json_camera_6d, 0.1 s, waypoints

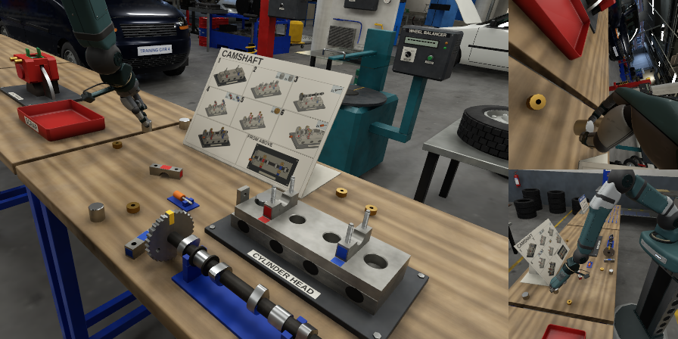R -308 -139 1021, 37 76 53, -28 -45 85, 11, tips 16 27 124, 15 63 125, 7 43 64. Base. Camera 1279, 7 -89 -45
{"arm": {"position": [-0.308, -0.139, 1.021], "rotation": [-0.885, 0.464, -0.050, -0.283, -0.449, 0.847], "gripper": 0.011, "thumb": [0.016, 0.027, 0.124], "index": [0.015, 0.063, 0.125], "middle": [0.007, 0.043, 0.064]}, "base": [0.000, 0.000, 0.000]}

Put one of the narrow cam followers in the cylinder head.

{"arm": {"position": [-0.306, -0.139, 1.021], "rotation": [-0.883, 0.466, -0.059, -0.294, -0.450, 0.843], "gripper": 0.000, "thumb": [0.017, 0.046, 0.117], "index": [0.018, 0.045, 0.118], "middle": [0.007, 0.043, 0.064]}, "base": [0.000, 0.000, 0.000]}
